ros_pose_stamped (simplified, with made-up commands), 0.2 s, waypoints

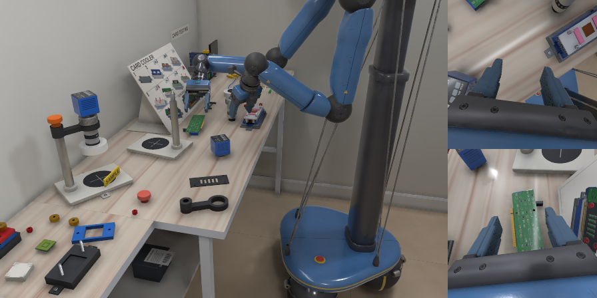R 612 15 75, 3 78 -63, 100 -4 0, 70. L 430 148 118, 23 -41 -88, -81 -59 6, 62. Base. Camera 387 1491 646, 7 -89 -45, -100 -7 -2
right_pose: {position: {x: 0.6117, y: 0.0147, z: 0.0749}, orientation: {x: -0.651, y: -0.625, z: -0.310, w: 0.300}}
right_gripper: {position: 0.0703}
left_pose: {position: {x: 0.4297, y: 0.1485, z: 0.1176}, orientation: {x: 0.869, y: -0.433, z: 0.201, w: 0.135}}
left_gripper: {position: 0.0622}
base: {forward: 0.0000, left: 0.0000, turn_left: 0.000}

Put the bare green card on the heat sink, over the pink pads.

right_pose: {position: {x: 0.6120, y: 0.0144, z: 0.0749}, orientation: {x: -0.654, y: -0.623, z: -0.309, w: 0.296}}
left_pose: {position: {x: 0.4497, y: 0.2241, z: 0.1100}, orientation: {x: 0.922, y: -0.309, z: 0.223, w: 0.067}}
